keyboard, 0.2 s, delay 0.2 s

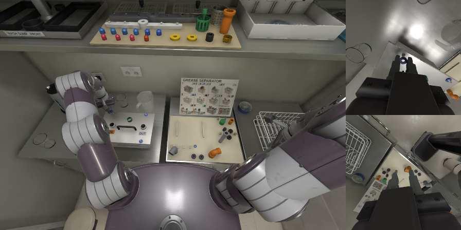R 406 547 192, 0 100 0, -68 0 -73, 31. L -396 703 504, 1 100 0, 95 -1 32, 21. Base. Camera 906, 0 83 55, 100 0 0

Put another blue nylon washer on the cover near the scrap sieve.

L> f2 x20
